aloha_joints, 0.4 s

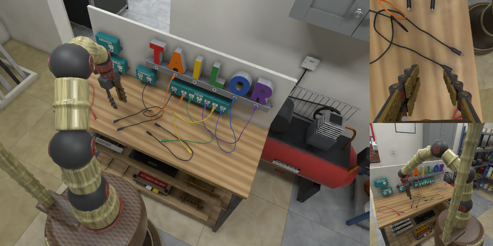R joints -29 10 36 87 -12 53 133, 518 224 122, -1 -19 -98, -99 11 -1, 46. Torso joints 215. Base. Camera -144 -344 1164, 55 17 -82, 41 -91 9
[-0.512, 0.175, 0.635, 1.517, -0.201, 0.926, 2.324, 0.35, 0.215, 0.000, 0.000, 0.000]

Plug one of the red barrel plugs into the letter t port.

[-0.656, 0.260, 0.641, 1.451, -0.085, 0.937, 2.757, 0.35, 0.215, 0.000, 0.000, 0.000]
